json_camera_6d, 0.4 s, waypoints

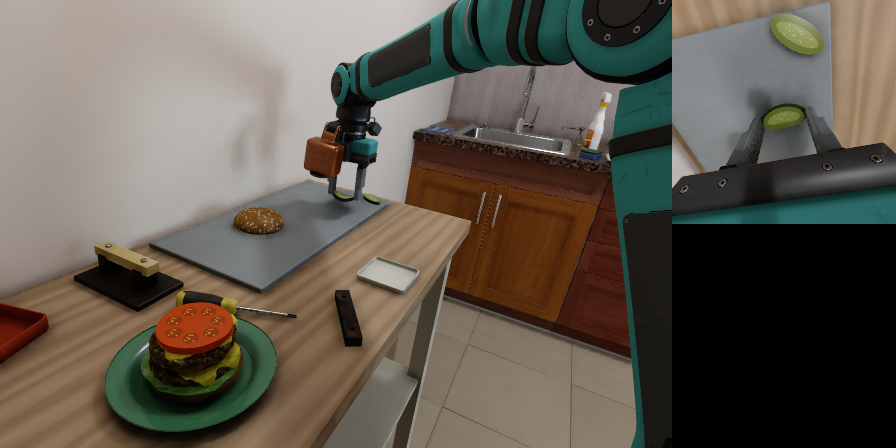R 20 -73 905, -9 92 39, 89 25 -39, 53. Camera 331, 9 -92 -39
{"arm": {"position": [0.020, -0.073, 0.905], "rotation": [0.455, -0.308, 0.836, 0.886, 0.252, -0.389], "gripper": 0.053}}

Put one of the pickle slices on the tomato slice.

{"arm": {"position": [0.021, -0.087, 0.899], "rotation": [0.459, -0.308, 0.833, 0.884, 0.254, -0.393], "gripper": 0.052}}
